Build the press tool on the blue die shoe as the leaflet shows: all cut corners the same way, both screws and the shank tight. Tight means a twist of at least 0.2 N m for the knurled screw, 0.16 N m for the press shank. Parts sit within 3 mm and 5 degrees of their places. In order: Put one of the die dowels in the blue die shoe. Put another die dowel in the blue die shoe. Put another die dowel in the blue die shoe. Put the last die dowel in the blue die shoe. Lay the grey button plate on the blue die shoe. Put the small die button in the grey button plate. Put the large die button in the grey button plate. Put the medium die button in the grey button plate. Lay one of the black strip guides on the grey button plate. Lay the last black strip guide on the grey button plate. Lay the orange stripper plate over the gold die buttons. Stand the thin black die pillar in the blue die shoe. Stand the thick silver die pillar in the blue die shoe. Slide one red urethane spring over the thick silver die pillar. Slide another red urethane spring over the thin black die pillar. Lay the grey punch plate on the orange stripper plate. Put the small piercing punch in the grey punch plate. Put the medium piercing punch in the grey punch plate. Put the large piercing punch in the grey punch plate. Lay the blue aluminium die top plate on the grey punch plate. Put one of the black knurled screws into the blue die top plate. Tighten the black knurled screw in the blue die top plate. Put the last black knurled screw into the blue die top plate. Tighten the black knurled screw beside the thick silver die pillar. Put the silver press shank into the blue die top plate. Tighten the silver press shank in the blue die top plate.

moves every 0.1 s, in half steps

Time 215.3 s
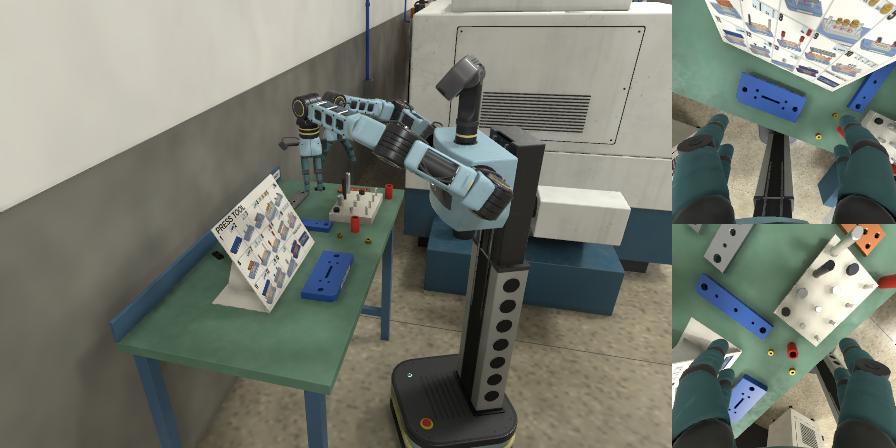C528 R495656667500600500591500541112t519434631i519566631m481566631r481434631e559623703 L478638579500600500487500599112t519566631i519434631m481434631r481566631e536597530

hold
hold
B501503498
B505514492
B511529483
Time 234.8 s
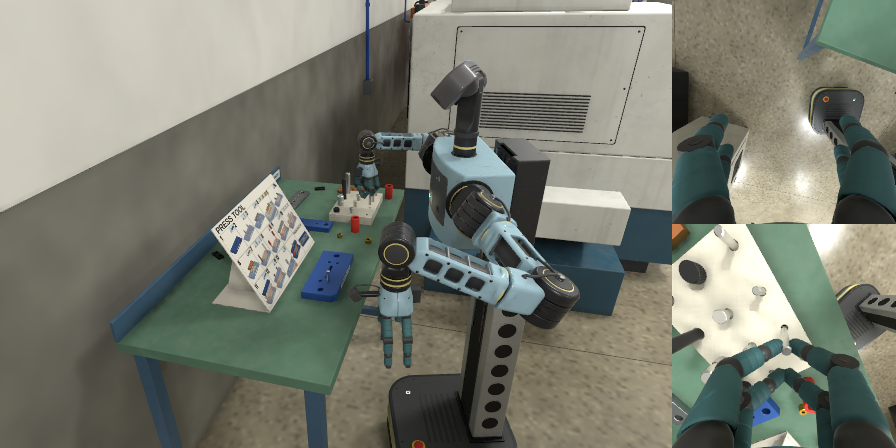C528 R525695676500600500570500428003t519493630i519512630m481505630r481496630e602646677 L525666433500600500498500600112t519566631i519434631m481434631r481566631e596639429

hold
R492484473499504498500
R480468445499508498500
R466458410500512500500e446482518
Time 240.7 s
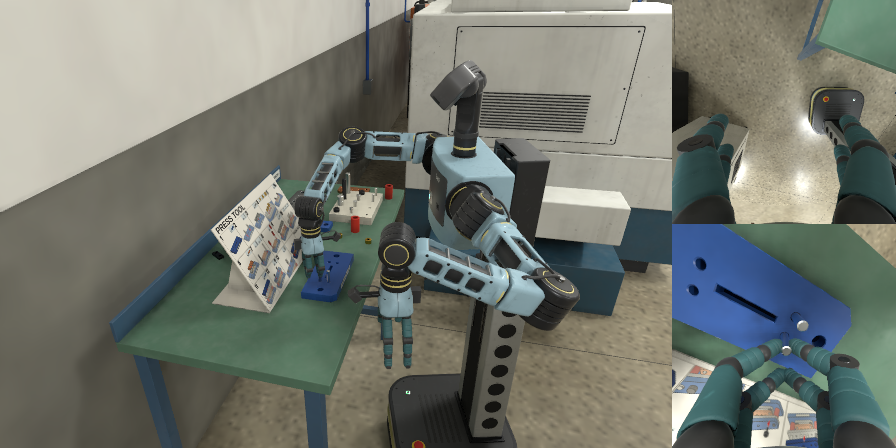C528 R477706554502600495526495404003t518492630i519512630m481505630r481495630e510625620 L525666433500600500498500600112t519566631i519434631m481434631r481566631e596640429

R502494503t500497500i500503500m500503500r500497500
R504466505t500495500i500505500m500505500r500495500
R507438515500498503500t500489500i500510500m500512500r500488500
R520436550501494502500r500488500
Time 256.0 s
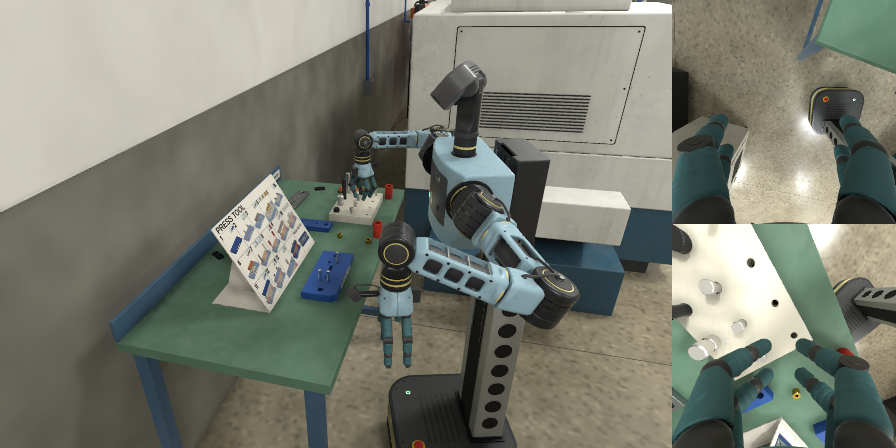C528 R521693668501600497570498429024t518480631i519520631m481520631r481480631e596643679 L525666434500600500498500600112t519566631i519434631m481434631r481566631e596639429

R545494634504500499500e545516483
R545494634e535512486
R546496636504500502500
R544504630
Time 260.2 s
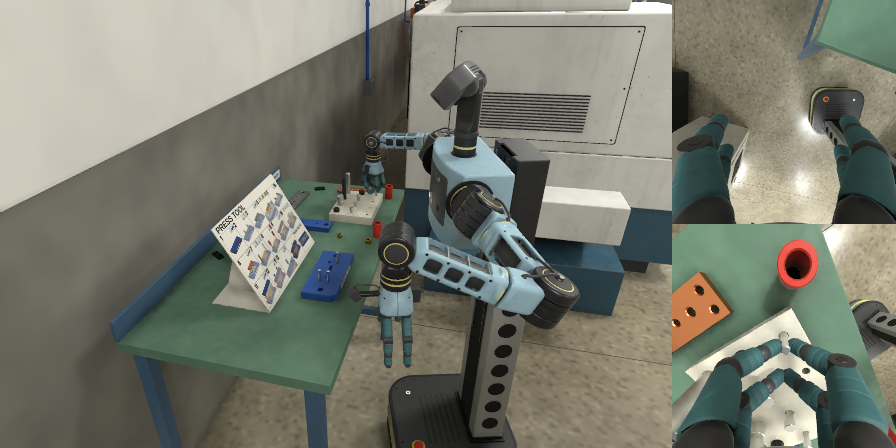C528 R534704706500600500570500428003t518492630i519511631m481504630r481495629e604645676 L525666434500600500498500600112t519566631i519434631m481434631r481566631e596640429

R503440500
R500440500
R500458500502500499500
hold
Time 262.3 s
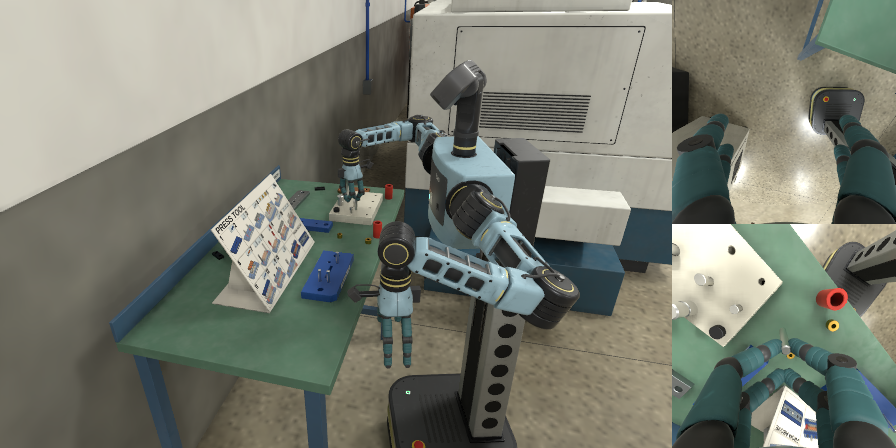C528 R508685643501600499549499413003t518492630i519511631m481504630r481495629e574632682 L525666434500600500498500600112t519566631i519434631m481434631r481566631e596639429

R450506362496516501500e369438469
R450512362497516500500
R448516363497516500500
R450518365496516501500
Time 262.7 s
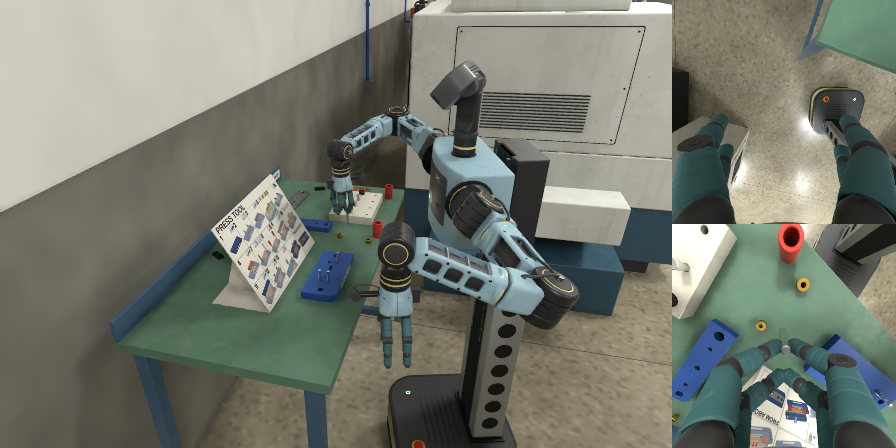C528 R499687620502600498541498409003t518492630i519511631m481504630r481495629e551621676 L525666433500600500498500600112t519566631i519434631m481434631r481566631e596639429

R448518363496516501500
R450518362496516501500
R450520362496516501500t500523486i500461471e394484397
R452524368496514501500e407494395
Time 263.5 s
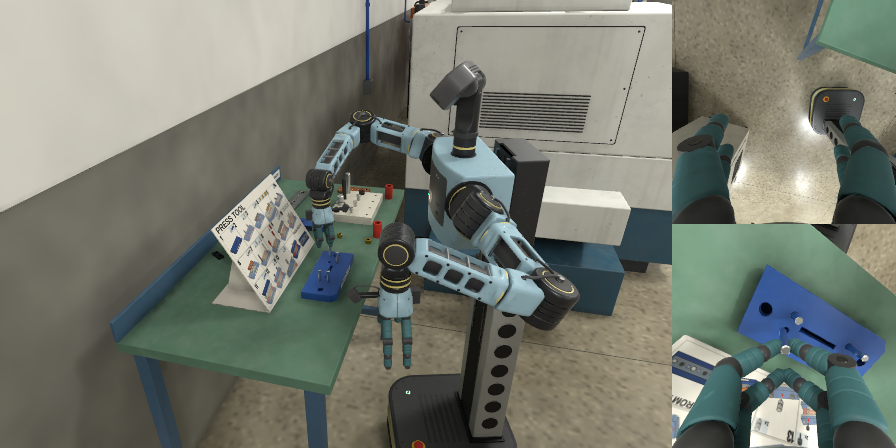C528 R485697581503600496527496404003t518492630i519511631m481504630r481495629e520619647 L525666433500600500498500600112t519566631i519434631m481434631r481566631e596639429

hold
hold
hold
hold
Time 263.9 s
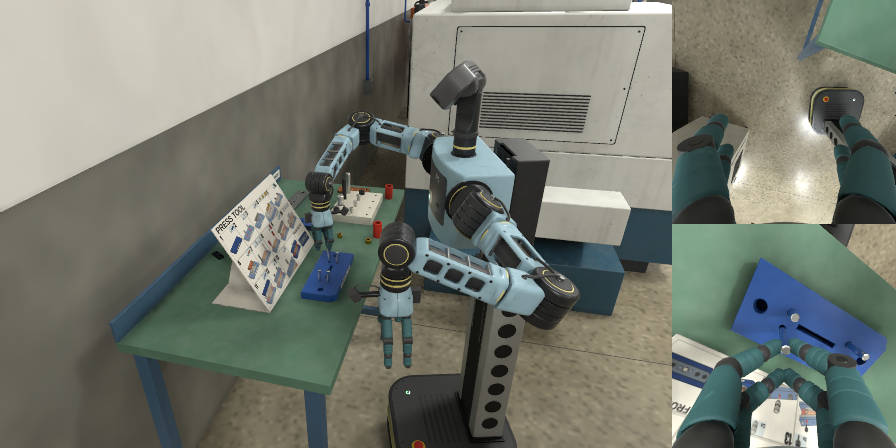C528 R484698581502600495526495404003t518492630i519511631m481504630r481495629e519619647 L525666433500600500498500600112t519566631i519434631m481434631r481566631e596639429

R501504502498500501500
R502510503
R502514503
R502514503
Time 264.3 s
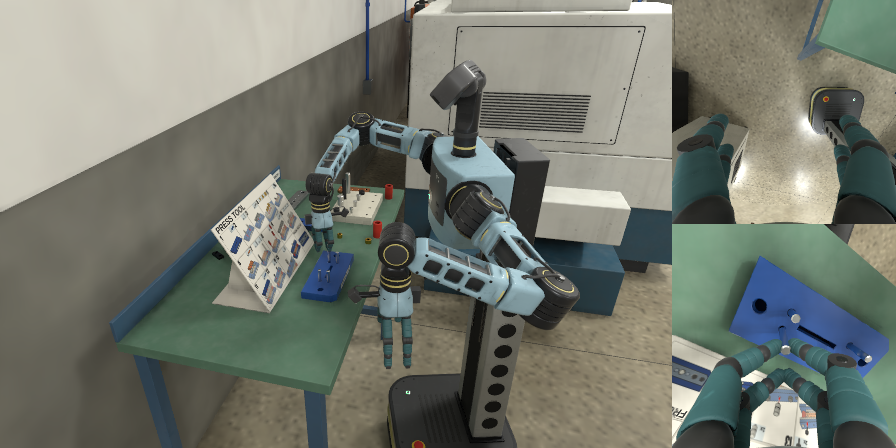C528 R484700581502600495526494404003t518492630i519511631m481504630r481495629e519620647 L525666433500600500498500600112t519566631i519434631m481434631r481566631e596639429

R501514502
R501514502
R503510500
hold
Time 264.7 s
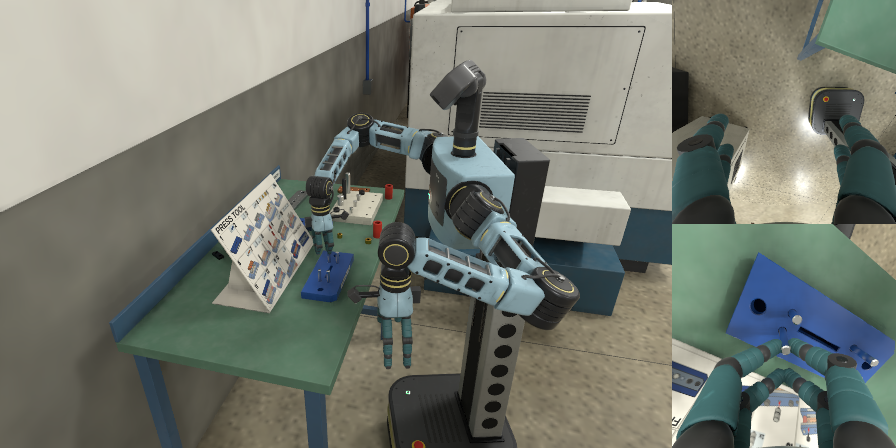C528 R484702580502600495526495404003t518492630i519511631m481504630r481495629e519621646 L525666433500600500498500600112t519566631i519434631m481434631r481566631e596639429

hold
R502500503
hold
hold
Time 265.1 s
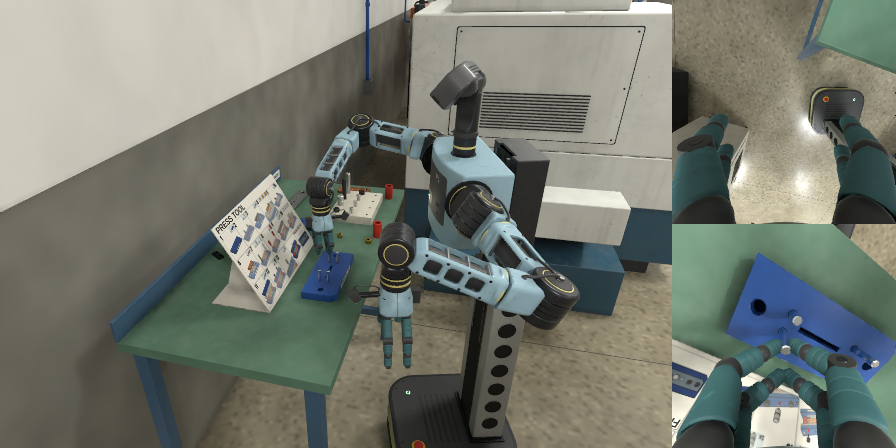C528 R484702581502600495526495404003t518492630i519511631m481504630r481495629e519621646 L525666433500600500498500600112t519566631i519434631m481434631r481566631e596639429

hold
hold
R502498503
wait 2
R502508503
R502518503
R502526503
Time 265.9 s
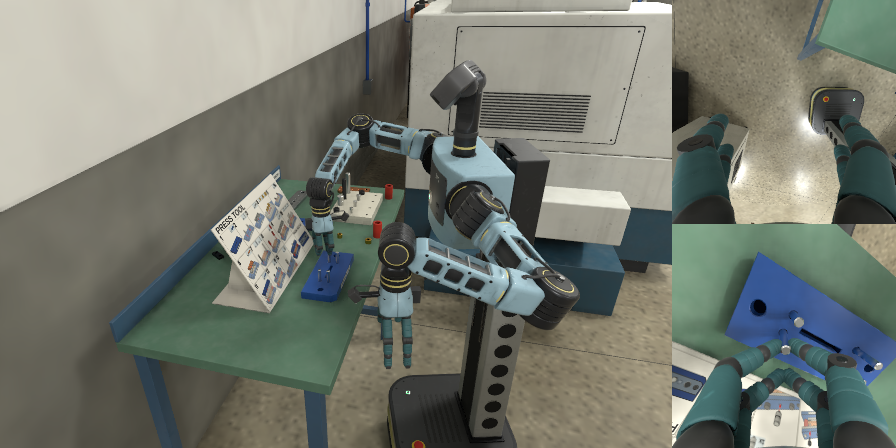C528 R484704581502600495526494404003t518492630i519511631m481504630r481495629e519622646 L525666433500600500498500600112t519566631i519434631m481434631r481566631e596639429

R502526503
R502518503
hold
hold
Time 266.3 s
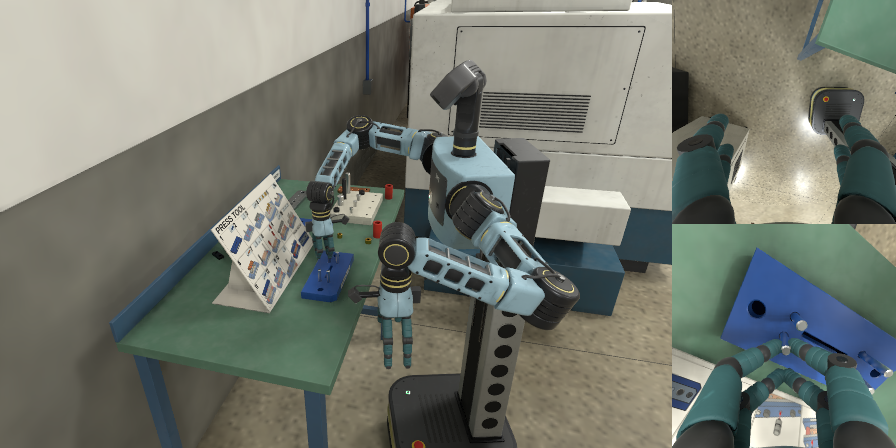C528 R484706581502600495526495404003t518492630i519511631m481504630r481495629e518623646 L525666433500600500498500600112t519566631i519434631m481434631r481566631e596639429

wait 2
Rt500512494i500477488m500482489r500518489
R502502503t500499500i500499500m500499500r500499500
R502500503t500498500i500502500m500502500r500498500
R502494503t500496500i500504500m500504500r500496500
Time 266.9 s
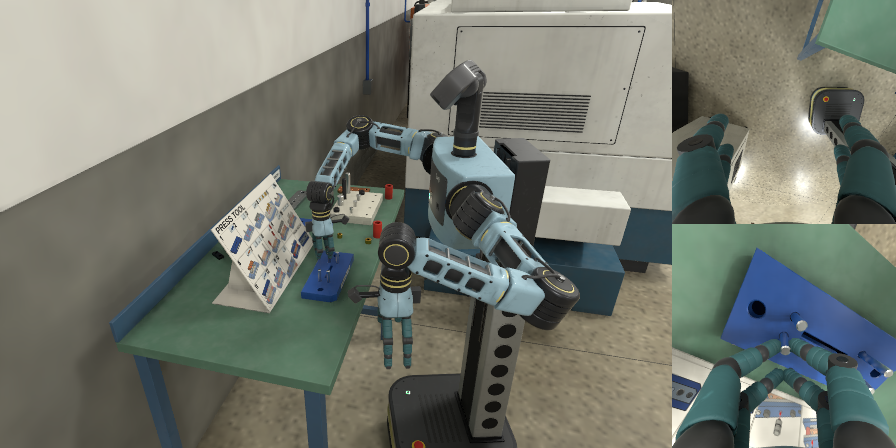C528 R484706581502600495526495404007t518490630i519513632m481506630r481492630e518623646 L525666433500600500498500600112t519566631i519434631m481434631r481566631e596639429

R502468503t500490500i500510499m500512500r500490500
R503440510500498503500t500476500i500523499m500524501r500477501
R504440548500492503500t500469500i500530499m500534501r500467501
R505460586501486502500t500477501i500523500
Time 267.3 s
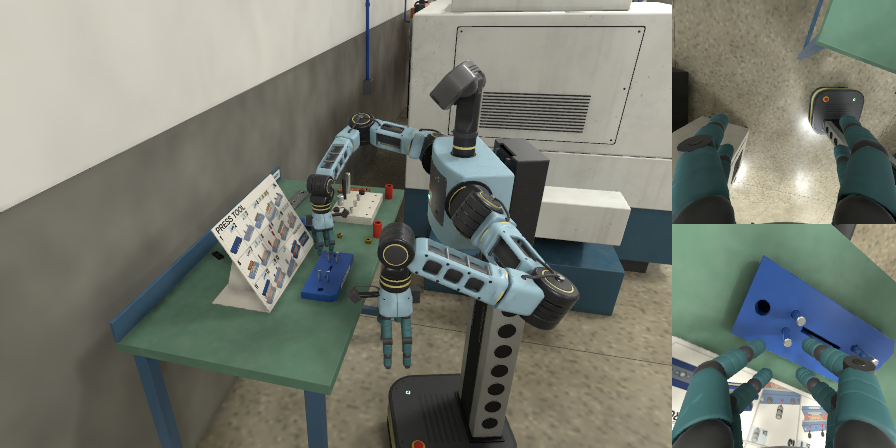C528 R484699583501600495528495404047t518468631i519531631m481526631r481474631e521620649 L525666433500600500498500600112t519566631i519434631m481434631r481566631e596639429

R505484619500480500500r500483500
R507498631502478499500i500505500m500508499r500492500e565500579
R507506635503478500500
R507508635503478500500m500502500
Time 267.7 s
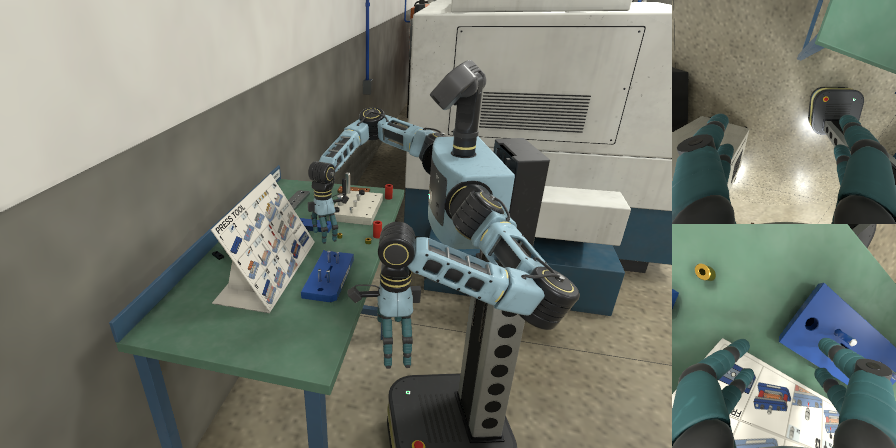C528 R485697600501600495537495407071t518456632i519544631m481543631r481457631e531620663 L525666433500600500498500600112t519566631i519434631m481434631r481566631e596640429

R509508634503478500500
R507508635503478500500
R507508635504478502500
R506508634504478502500
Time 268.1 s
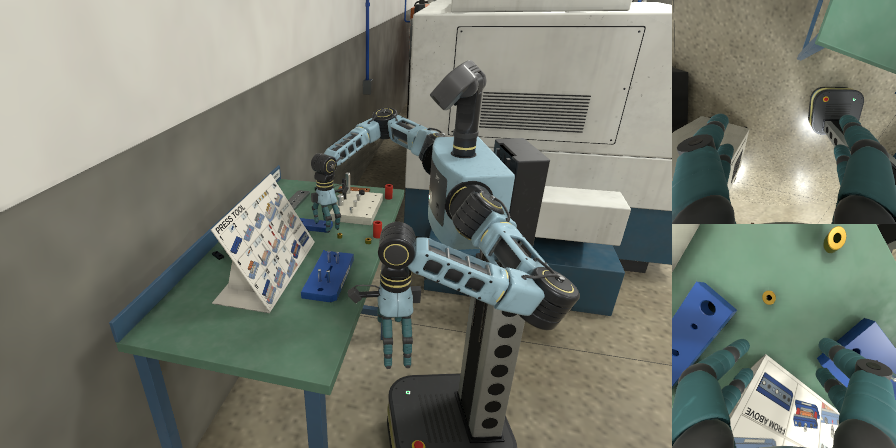C528 R486699622501600495549496413072t518456632i519544631m481544631r481456631e544624673 L525666433500600500498500600112t519566631i519434631m481434631r481566631e596640429

R507508618503480500500
R507506595503484500500
R504504562503490500500
hold
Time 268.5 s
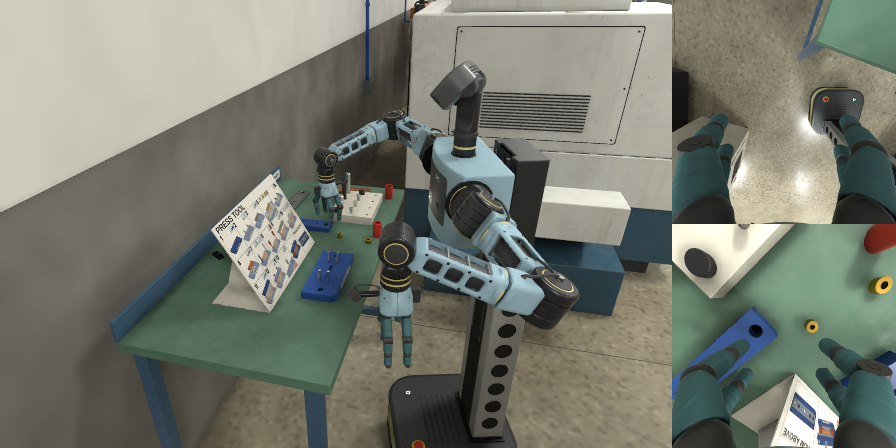C528 R487700642500600496559497419072t518456632i519544631m481544631r481456631e553627678 L525666434500600500498500600112t519566631i519434631m481434631r481566631e596640429

hold
hold
hold
hold
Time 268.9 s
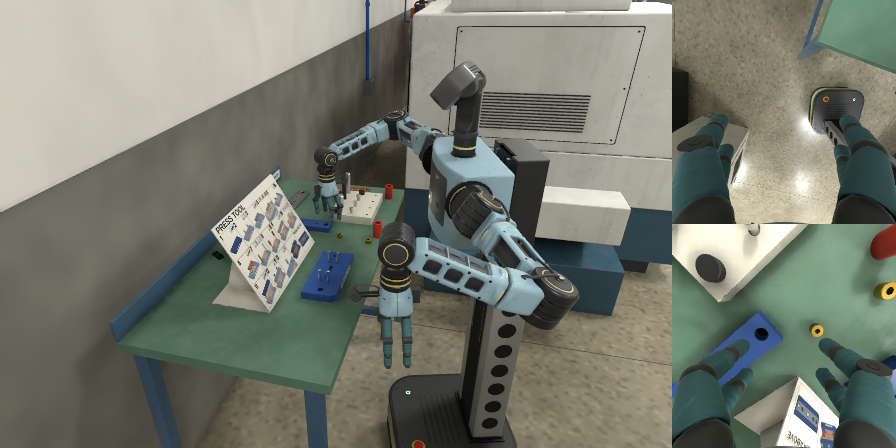C528 R487700643500600497559497419072t518456632i519544631m481544631r481456631e554627678 L525666433500600500498500600112t519566631i519434631m481434631r481566631e596640429

hold
hold
R502500499
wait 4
B502493506
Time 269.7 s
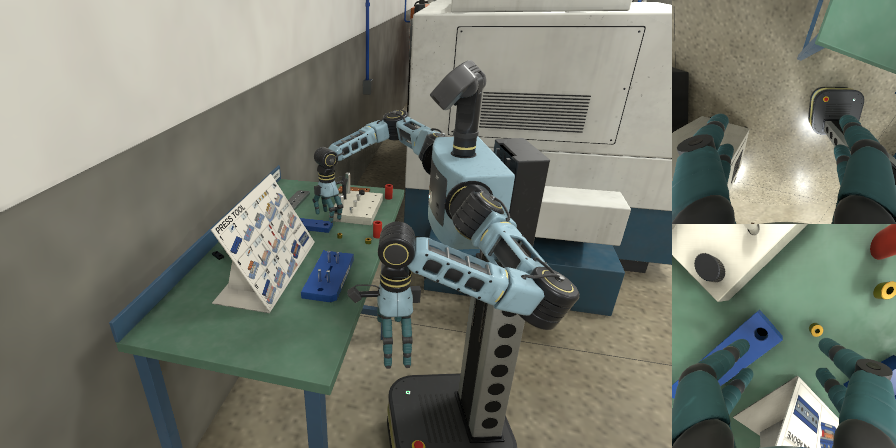C528 R487700643500600497559497419072t518456632i519544631m481544631r481456631e554627678 L525666433500600500498500600112t519566631i519434631m481434631r481566631e596640429

B507481516
B512467528
B517456537
B520447544
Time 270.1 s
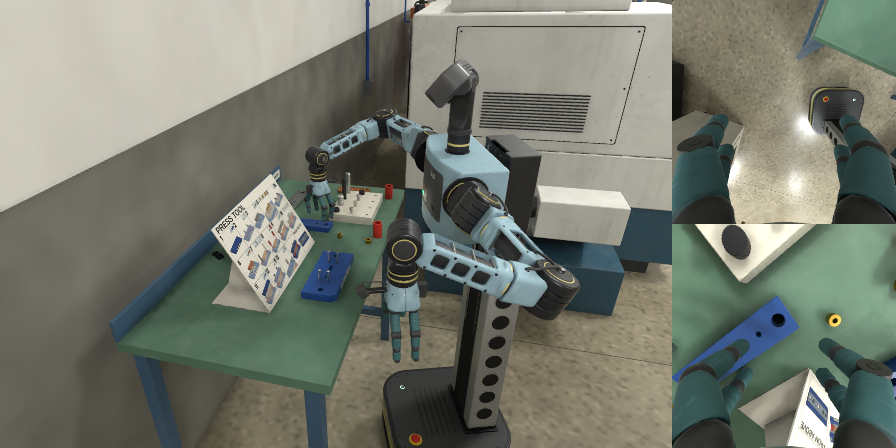C528 R477700646500600497564498424072t518456632i519544631m481544631r481456631e541627686 L530666440500600500491500600112t519566631i519434631m481434631r481566631e600639441

B523442549
B523441551
B523443549
B520448544
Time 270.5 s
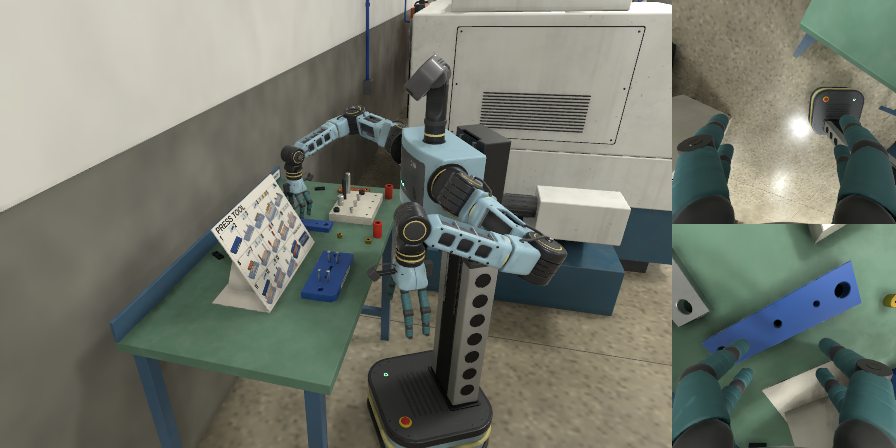C528 R454700652501600497575497434072t518456632i519544631m481544631r481456631e512627700 L536666456500600500477500597112t519566631i519434631m481434631r481566631e606640466

B517456537
B512468528
B507481516
hold
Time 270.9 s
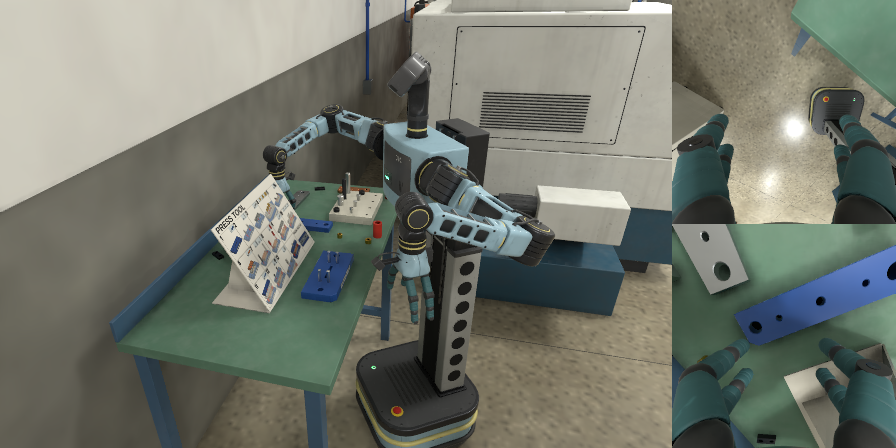C528 R440701655502600497580497440072t518456632i519544631m481544631r481456631e494627706 L538666465500600500469501595112t519566631i519434631m481434631r481566631e608640481

hold
hold
hold
hold
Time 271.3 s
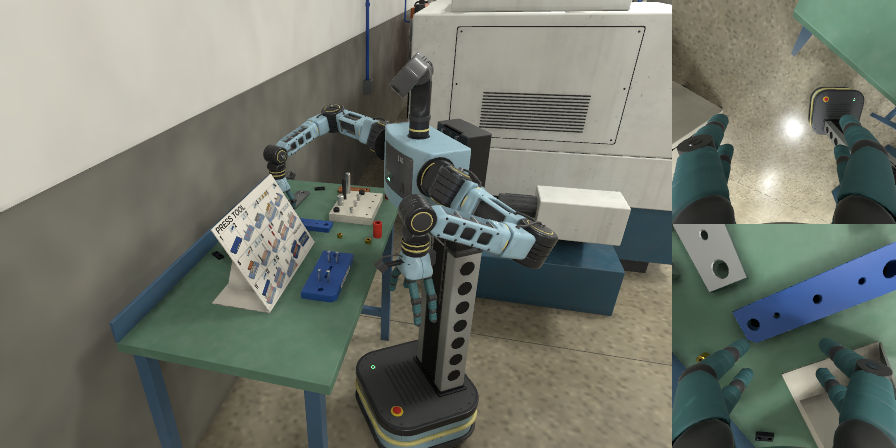C528 R441700653501600498580498440072t518456632i519544631m481544631r481456631e494627706 L539666464500600500469500595112t519566631i519434631m481434631r481566631e608640481

R489502538500494500500
R481502570500488500500
R472502605501480502500
R468504623501476502500
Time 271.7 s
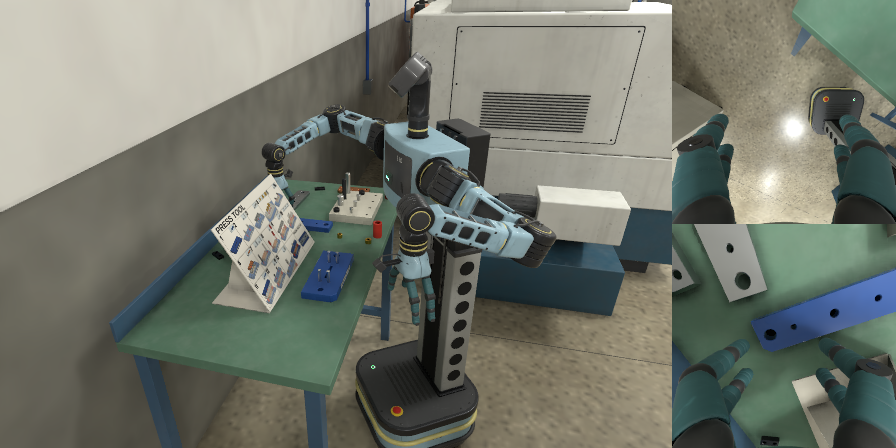C528 R439700660501600497582497443072t518456632i519544631m481544631r481456631e497628709 L538666464500600500469500595112t519566631i519434631m481434631r481566631e607640481

R463506633501474502500
R462506635503474500500
R460506636504476502500
R462504635504476502500
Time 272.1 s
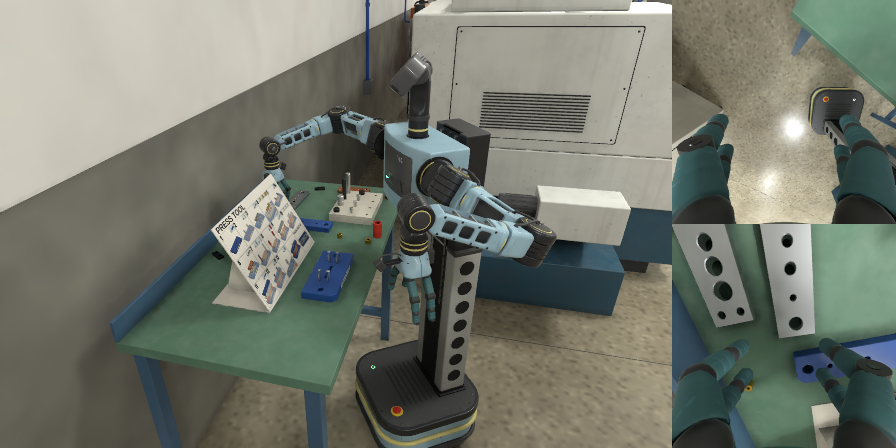C528 R432701685501600498591498458072t518456632i519544631m481544631r481456631e501630711 L538666465500600500469500595112t519566631i519434631m481434631r481566631e607640481

R463508636504476502500
R464512631504476502500
R470528609504480502500
R478540580502484503500e472502483
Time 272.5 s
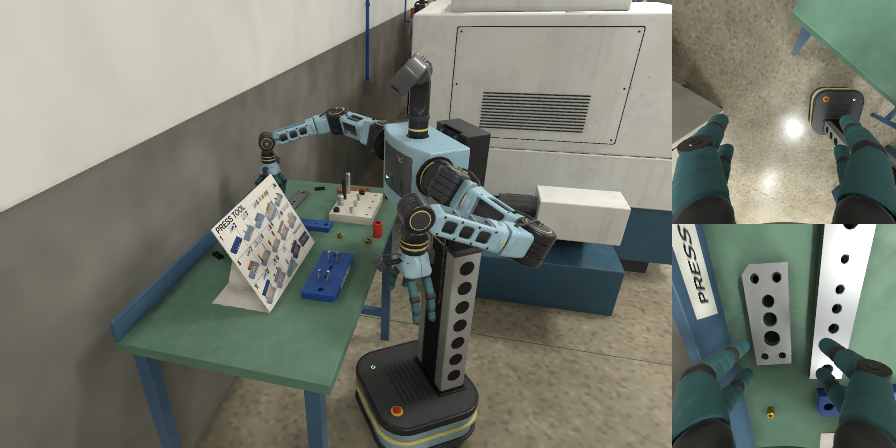C528 R426704706501600499595498470072t518456632i519544631m481544631r481456631e499630710 L538666465500600500469500595112t519566631i519434631m481434631r481566631e607640481

R487534545502490503500e480502487
R494520522e490500493
Re497500500
hold
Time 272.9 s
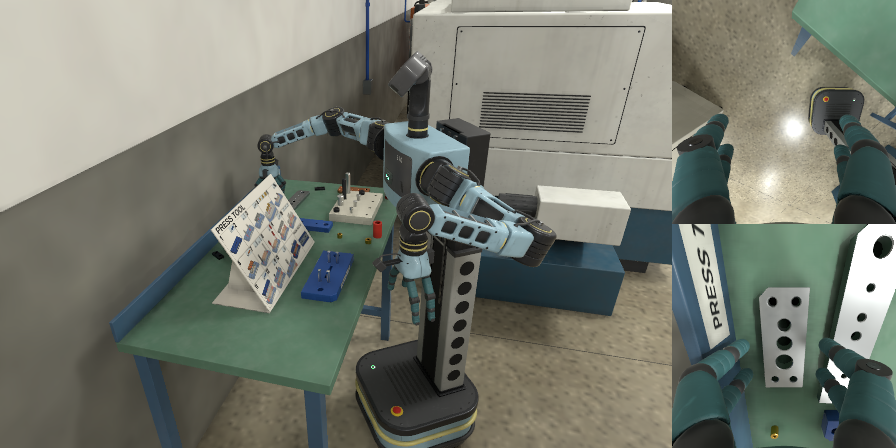C528 R424709712500600499597499474072t518456632i519544631m481544631r481456631e497631708 L538666465500600500469500595112t519566631i519434631m481434631r481566631e608639481

hold
hold
R502510503t500501500i500496500m500496500r500504500
R502524506500502500500t500510499i500483499m500483499r500517499
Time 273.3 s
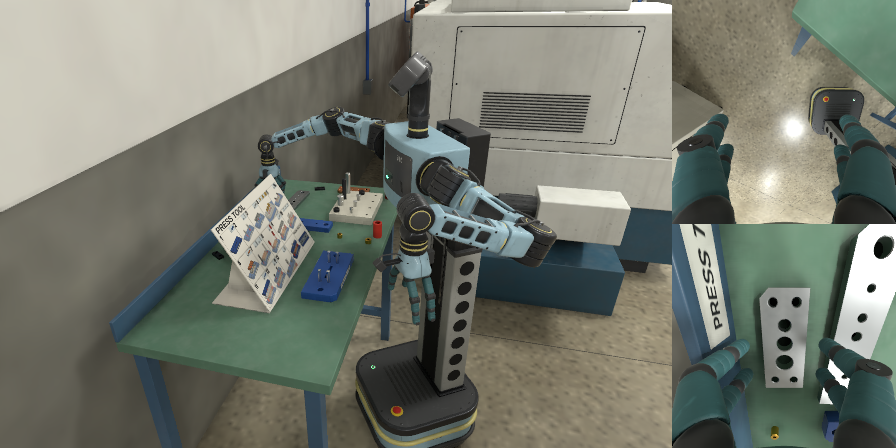C528 R424709712500600500597500474071t518456632i519544631m481544631r481457631e497631708 L538666465500600500469500595112t519566631i519434631m481434631r481566631e607639481

R503542508t500503500i500494500m500494500r500506500
R502550503t500514498i500480497m500480497r500519497
R502546503t500497500i500507500m500506500r500493500
R503532500i500508500
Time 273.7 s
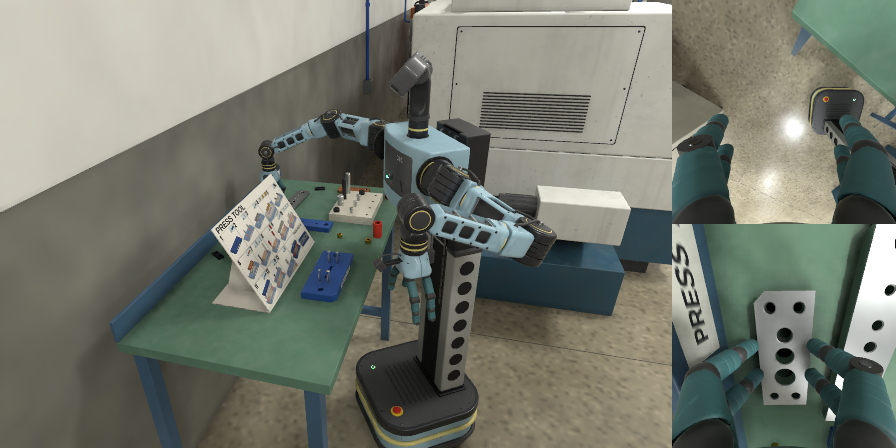C528 R424715713500600499596500473049t518466631i519532630m481531630r481468630e495632707 L539666464500600500469500595112t519566631i519434631m481434631r481566631e607639481

R501528502t501492501i500511501m500512501r500489501
Ri500507500r500493500
Rt500498500i500502500m500503500r500497500
Rm500501500r500498500
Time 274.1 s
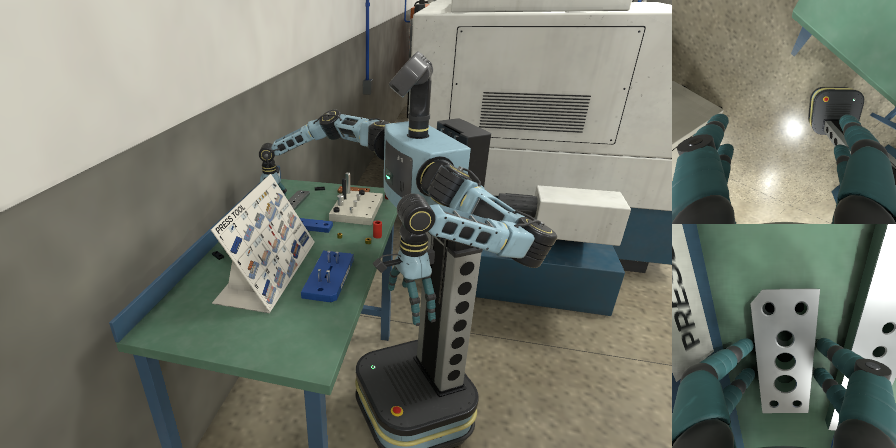C528 R424718713500600500596500473065t519460631i519542631m481541631r481458631e494633706 L539666464500600500469500595112t519566631i519434631m481434631r481566631e607639481

Rt500498500m500499500r500501500
R501504502500500500500t500498500m500500501
Rm500500501
Rt500498500i500499500m500500501
Rm500499500r500501500
R503502500t500511500i500489500m500489500r500511500
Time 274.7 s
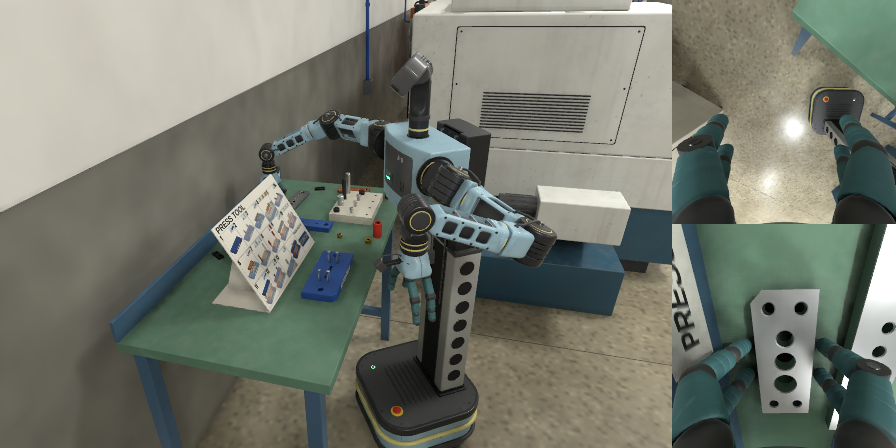C528 R424718713500600500596500473066t519458631i519541631m481541631r481458631e494633706 L539666464500600500469500595112t519566631i519434631m481434631r481566631e607639481

R503498500i500484499m500484499r500516499
R501496502t500522496i500468493m500467493r500533493
Rt500527491i500458484m500458484r500541484
Rt500526492r500540485
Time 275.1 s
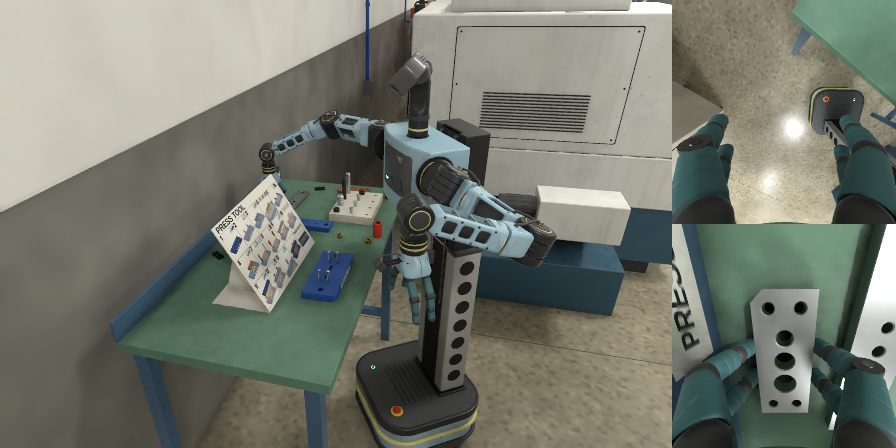C528 R424718713500600500596500473051t519467631i519535631m481535631r481467631e494633706 L538666465500600500469500595112t519566631i519434631m481434631r481566631e607639481

Rt500524493i500460485m500461486r500538486
R503496500t500522494i500462486m500462486r500536487
Ri500463487m500464487r500534488
Rt500521495i500464488m500465488r500534489
Ri500465488r500533489
R503490500t500520495i500464488
R503480500
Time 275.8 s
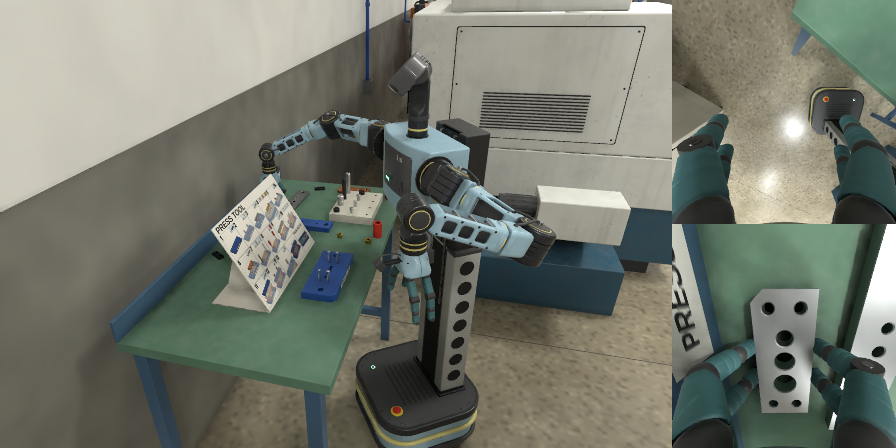C528 R424718713500600500596500473051t519467630i519534631m481534631r481467631e494633706 L538666465500600500469500595112t519566631i519434631m481434631r481566631e608639481

R503468500
R502452499
R503452498
R503460498
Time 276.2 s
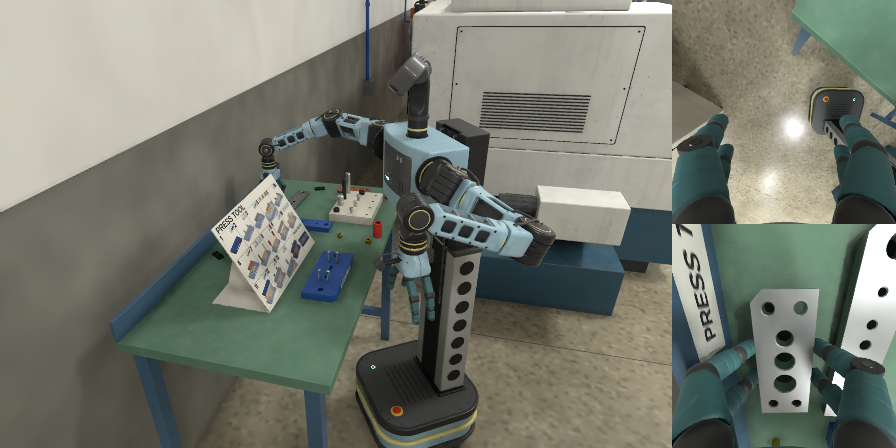C528 R424712714500600500596500473051t519467630i519534631m481534631r481467631e496632708 L538666465500600500469500595112t519566631i519434631m481434631r481566631e608639481

hold
hold
hold
hold
hold
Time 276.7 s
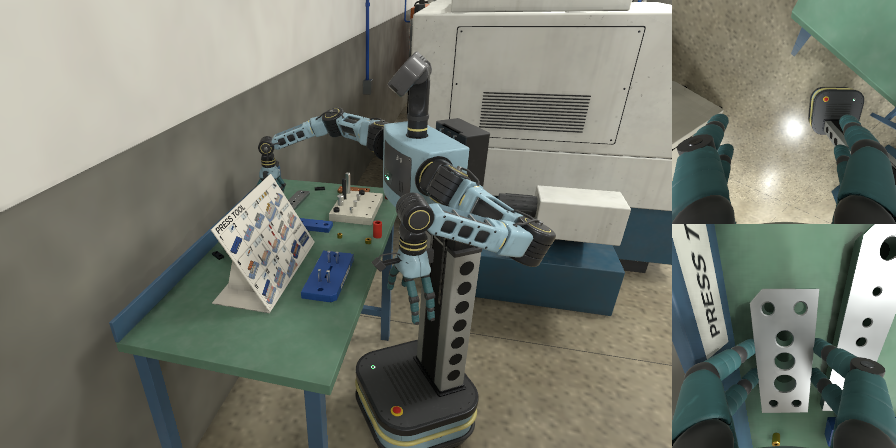C528 R424711713500600500596500473051t519467630i519534631m481534631r481467631e497631708 L538666465500600500469500595112t519566631i519434631m481434631r481566631e608639481

R505490496
R504490495
R504490495
hold
hold
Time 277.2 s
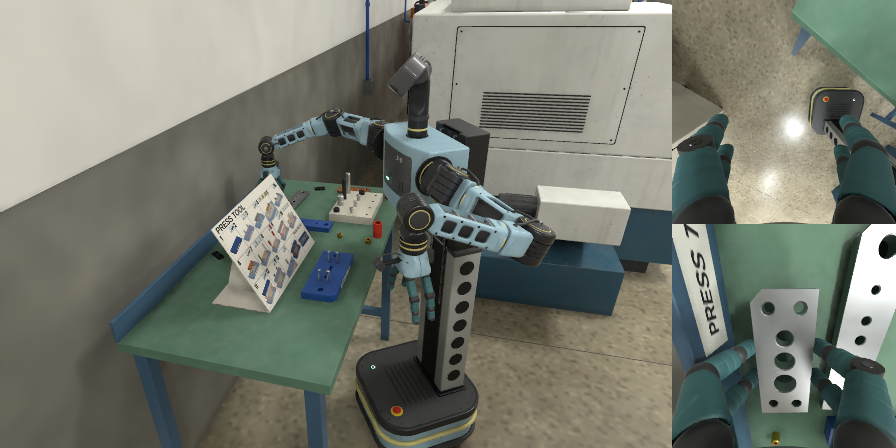C528 R424711713500600500596500473051t519467630i519534631m481534631r481467631e497631708 L538666465500600500469500595112t519566631i519434631m481434631r481566631e608639481

hold
R510472480500488500500
R516452458500474500500
R523432437500462500500
R526422425500454500500
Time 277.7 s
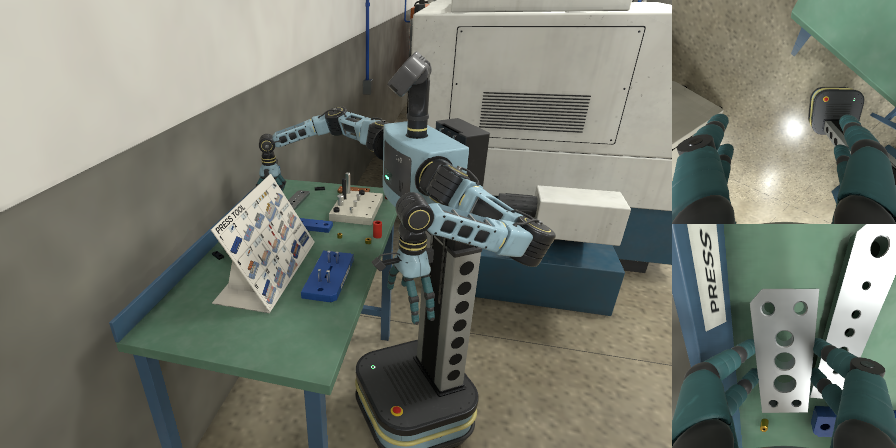C528 R425705708500600500599500484051t519467630i519534631m481534631r481467631e500630711 L538666465500600500469500595112t519566631i519434631m481434631r481566631e608639481

R528418421500450500500
R527416419500448500500
R528416421500448500500
R529416420500450500500
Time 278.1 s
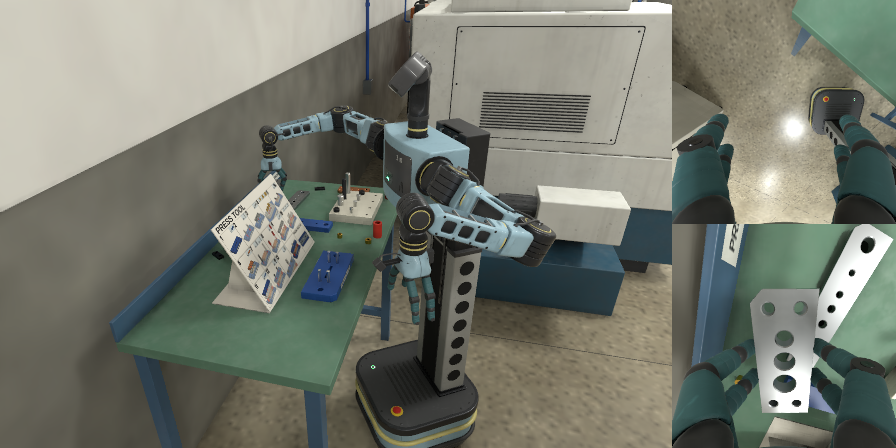C528 R429694697499600500600501510051t519467630i519534631m481534631r481467631e504629713 L538666465500600500469500595112t519566631i519434631m481434631r481566631e608639481

R529416420500450500500
R529416420499450498500
R528416418499448498500
R527416419499448498500
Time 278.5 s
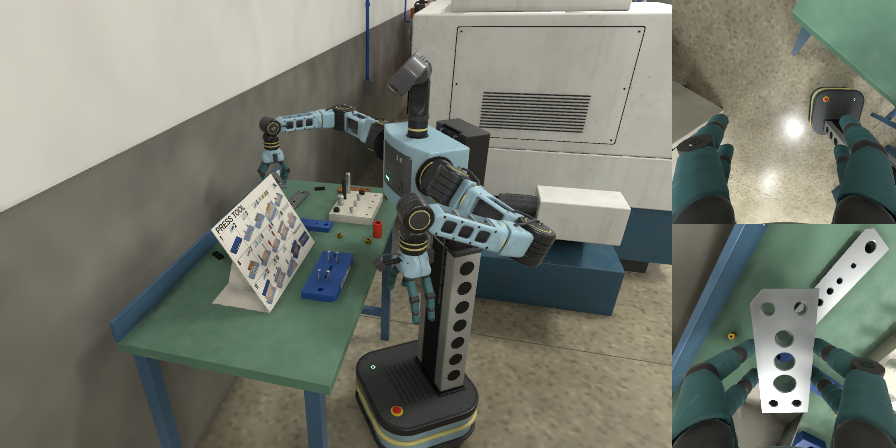C528 R433682684499600500593501538051t519467630i519534631m481534631r481467631e504628713 L538666465500600500469500595112t519566631i519434631m481434631r481566631e608639481

R527416419500448500500
R529418420500448500500e479470483
R529418420500448500500
R529416420500448500500
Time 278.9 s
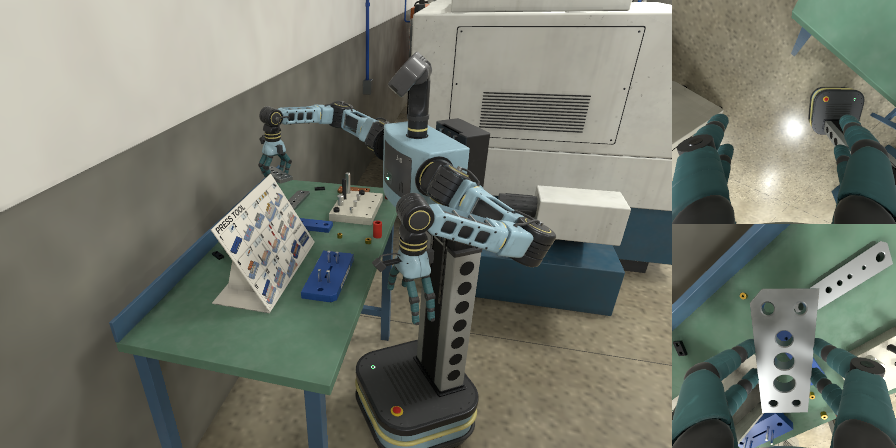C528 R438667669499600500575501566051t519467630i519534631m481534631r481467631e501624711 L538666465500600500469500595112t519566631i519434631m481434631r481566631e608640481

R529416420500448497500
R528416421500448497500
R528418421500448500500
R528422421500448500500
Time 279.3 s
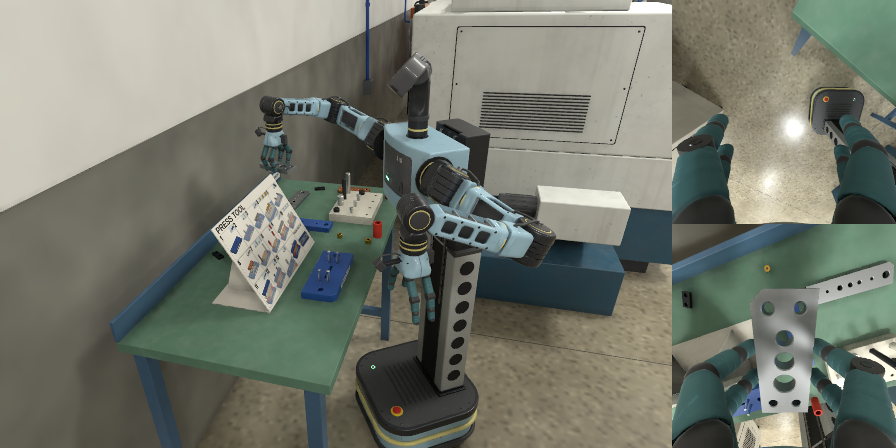C528 R442654656499600500552500585051t519467630i519534631m481534631r481467631e496618707 L538666465500600500469500595112t519566631i519434631m481434631r481566631e607640481

R529434420500450500500
R529448420500450500500
R529466420499450498500
R528480421499448498500e474472462
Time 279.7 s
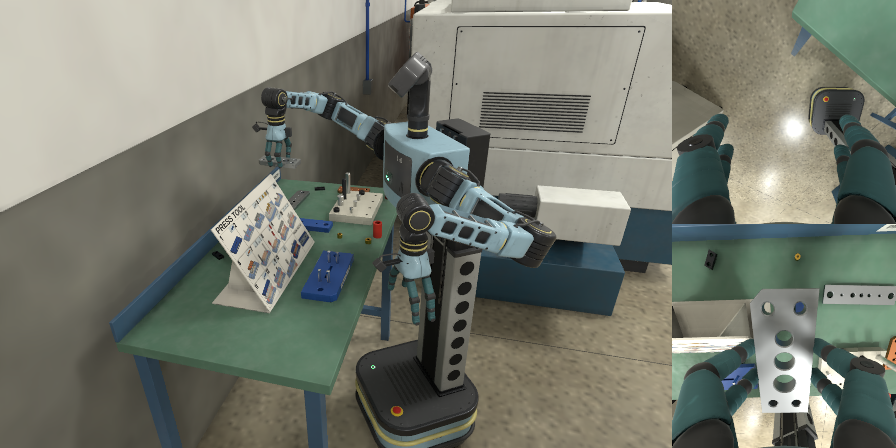C528 R446646642499600500526500597051t519467630i519534631m481534631r481467631e491613701 L538666465500600500469500595112t519566631i519434631m481434631r481566631e608640481

R528490421500448500500e474474462
R528492421498448501500e474476459
R529494423500450500500e473478458
R529494423500450500500e473480455
